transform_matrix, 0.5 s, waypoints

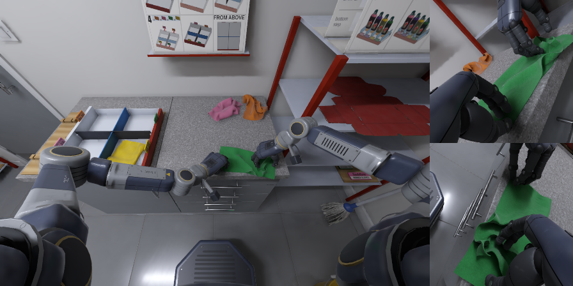R 456 -224 35, -4 -24 -97, 17 95 -24, 47, tips 15 16 125, 24 79 126, 6 79 125, -10 40 66, -21 39 60. L 449 -37 19, 30 -28 -91, -68 61 -41, 5, tips 15 -37 124, 24 -57 125, 6 -57 125, -10 -40 66, -21 -39 59. Base. Head 0 52. Camera 108 -1 635, 61 0 -79, 0 -100 0
right matrix: -0.985 0.168 -0.043 0.456 0.174 0.955 -0.241 -0.224 0.000 -0.245 -0.970 0.035; gripper: 0.047; thumb: 0.015 0.016 0.125; index: 0.024 0.079 0.126; middle: 0.006 0.079 0.125; ring: -0.010 0.040 0.066; little: -0.021 0.039 0.060
left matrix: -0.672 -0.675 0.303 0.449 -0.740 0.613 -0.277 -0.037 0.001 -0.411 -0.912 0.019; gripper: 0.005; thumb: 0.015 -0.037 0.124; index: 0.024 -0.057 0.125; middle: 0.006 -0.057 0.125; ring: -0.010 -0.040 0.066; little: -0.021 -0.039 0.059
base: 0.000 0.000 0.000
head: 0.000 0.908

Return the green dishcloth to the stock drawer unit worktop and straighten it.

right matrix: -0.985 0.168 -0.044 0.451 0.173 0.955 -0.242 -0.241 0.001 -0.246 -0.969 0.033; gripper: 0.046; thumb: 0.015 0.017 0.124; index: 0.024 0.077 0.125; middle: 0.006 0.078 0.125; little: -0.020 0.039 0.060
left matrix: -0.672 -0.677 0.300 0.448 -0.740 0.614 -0.274 -0.036 0.002 -0.407 -0.914 0.015; gripper: 0.018; thumb: 0.013 -0.025 0.127; index: 0.024 -0.057 0.126; middle: 0.006 -0.058 0.126; little: -0.021 -0.039 0.060
